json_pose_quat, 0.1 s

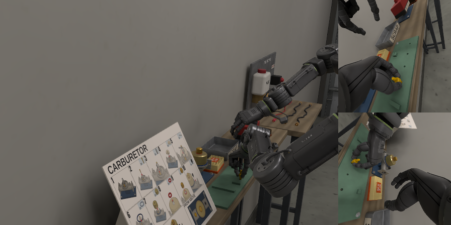R 505 -181 133, 44 -13 -89, 53 84 15, 40, tips 12 14 105, 20 66 106, 6 66 105, -8 34 55, -18 33 50. L 459 -76 22, 0 0 -100, -71 70 1, 8, tips 13 -28 104, 20 -49 105, 5 -48 106, -8 -35 51, -18 -34 46. Base. Camera 95 1419 661, 39 -88 -27, -91 -42 5
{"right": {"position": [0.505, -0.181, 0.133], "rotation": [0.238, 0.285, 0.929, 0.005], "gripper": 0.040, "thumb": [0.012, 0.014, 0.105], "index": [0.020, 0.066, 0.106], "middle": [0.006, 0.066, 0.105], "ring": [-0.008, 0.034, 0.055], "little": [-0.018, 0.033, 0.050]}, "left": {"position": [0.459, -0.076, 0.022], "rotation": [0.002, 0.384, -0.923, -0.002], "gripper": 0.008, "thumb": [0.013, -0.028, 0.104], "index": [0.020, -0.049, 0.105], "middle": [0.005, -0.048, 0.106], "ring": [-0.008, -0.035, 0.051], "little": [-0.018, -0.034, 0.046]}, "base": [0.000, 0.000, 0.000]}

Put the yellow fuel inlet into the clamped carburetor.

{"right": {"thumb": [0.012, 0.013, 0.105], "index": [0.020, 0.066, 0.105], "little": [-0.017, 0.033, 0.050]}, "left": {"position": [0.464, -0.072, 0.055], "rotation": [0.002, 0.408, -0.913, -0.003], "gripper": 0.000, "thumb": [0.013, -0.033, 0.103], "index": [0.020, -0.047, 0.105], "middle": [0.005, -0.045, 0.105]}}
